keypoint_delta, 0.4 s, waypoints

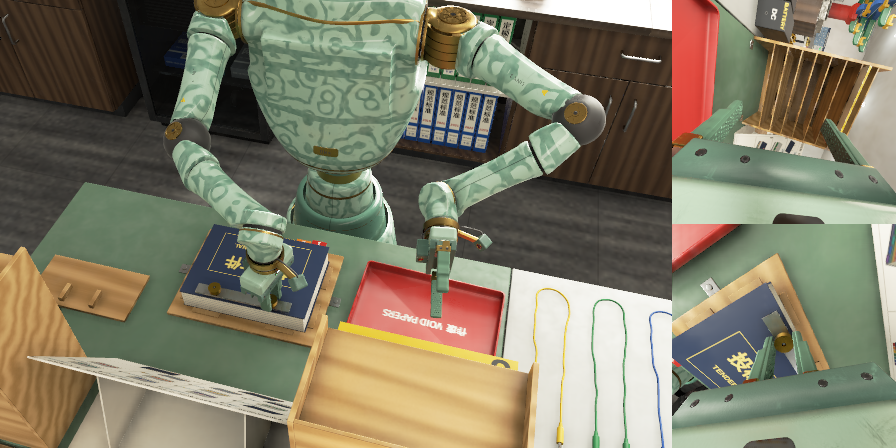R -129 1067 743, 0 100 1, -49 0 -87, 25. L 186 976 680, -10 21 -97, -4 -98 -21, 110. Base. Camera 1147, 0 75 66, 100 0 0

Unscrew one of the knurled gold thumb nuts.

R500500501507499509494500491 L500500500 B500500500
